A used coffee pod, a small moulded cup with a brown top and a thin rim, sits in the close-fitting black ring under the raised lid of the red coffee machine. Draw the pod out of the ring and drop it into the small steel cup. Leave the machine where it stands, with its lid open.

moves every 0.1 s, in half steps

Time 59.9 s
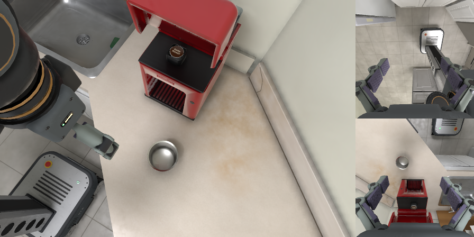C570 R467582278500600500412500548106e432557212 L290582363500600500588500452107e235529303

R496498499500500500460 L496498499
R499502502498496495460
R505508508494488487460
R513514516491478479500
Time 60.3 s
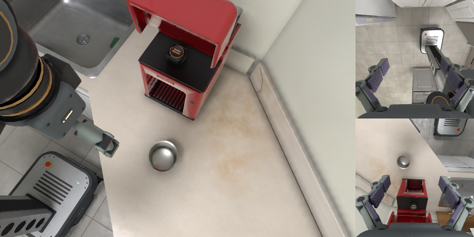C570 R467583279503600498411504544096e432556212 L289582363500600500588500452107e235529303

R519520522487470472460
R520522527486466469460 L498500499
R521522529485466466467
R521522529485466466500
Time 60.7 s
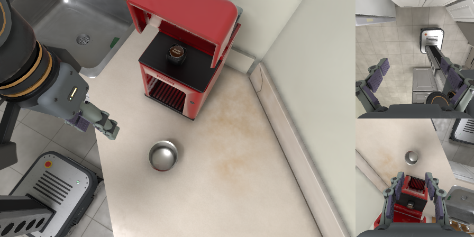C570 R471586283519598493406520529047e430552214 L290582363500600500588500452107e235529303

R523522530485464466500
R523522530485464466500
R523520530485464466500
R523520530483464466500
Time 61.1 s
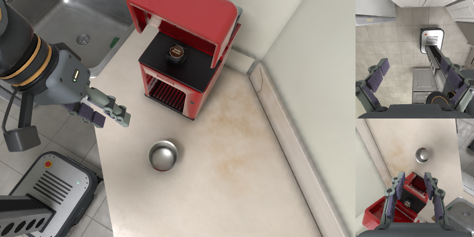C570 R475590288539592490408539507044e429548217 L290582363500600500588500452107e235529303

R522518532483464466500
R521520534483464468500
R521518534483464468500
R521518534482464469500
